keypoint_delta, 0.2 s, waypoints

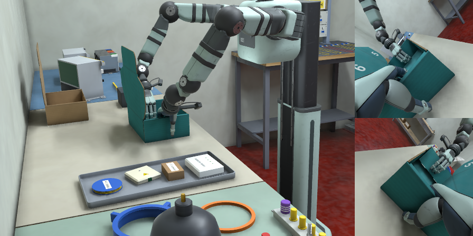R -135 521 1726, 0 100 0, 28 0 -96, 18, tips 13 24 104, 17 55 105, 4 54 105, -10 55 102. L -58 499 1499, -7 98 16, 35 18 -92, 63, tips 13 -6 106, 17 -81 106, 3 -82 105, -11 -81 102. Base. Camera 537, -2 29 96, 100 5 0

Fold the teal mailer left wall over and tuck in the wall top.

R500506502501501505503501496t500500500i500500500m500500500r500500500 L497500505504497489506509482t500499499i500503500m500502500r500500500 B500500500
